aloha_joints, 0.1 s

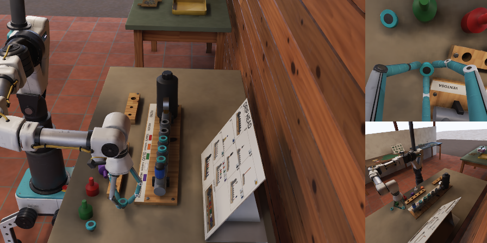R joints 101 87 -98 86 -90 87 108, 461 -563 40, 0 0 -100, 33 95 0, 28, tips 0 -19 199, 18 11 199, -19 11 199. Torso joints 269. Base. Camera 652 -1530 1024, 0 83 -56, 100 2 2
[1.769, 1.522, -1.716, 1.508, -1.572, 1.511, 1.889, 0.16, 0.000, -0.019, 0.199, 0.018, 0.011, 0.199, -0.019, 0.011, 0.199, 0.269, 0.000, 0.000, 0.000]

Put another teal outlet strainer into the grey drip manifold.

[1.825, 1.503, -1.640, 1.528, -1.574, 1.645, 1.926, 0.07, 0.000, -0.008, 0.196, 0.005, 0.003, 0.195, -0.006, 0.003, 0.195, 0.269, 0.000, 0.000, 0.000]
